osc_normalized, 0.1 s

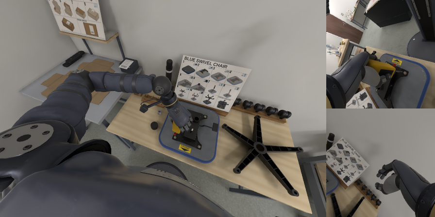R 510 -385 533, 32 11 -94, 88 32 34, 17, tips 15 31 124, 23 62 125, 6 63 125, -10 40 66, -21 39 60. L 352 34 244, 21 -11 -97, 56 82 3, 32, tips 30 -24 123, 19 -75 126, 3 -68 125, -12 -61 120, -28 -67 109. Base. Head 21 57. Camera 116 25 728, 51 20 -84, 36 -93 0

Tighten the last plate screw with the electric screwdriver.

[0.000, 0.000, 0.000, 0.000, 0.000, 0.000, 0.65, 0.000, 0.000, 0.000, 0.000, 0.000, 0.000, 0.000, 0.000, 0.000, 0.000, 0.000, 0.000, 0.000, 0.000, 0.000, 0.011, 0.001, -0.032, 0.009, -0.004, 0.000, 0.65, 0.000, 0.000, 0.000, 0.000, 0.000, 0.000, 0.000, 0.000, 0.000, 0.000, 0.000, 0.000, 0.000, 0.000, 0.000, 0.000, 0.000, 0.000, 0.000, 0.000]
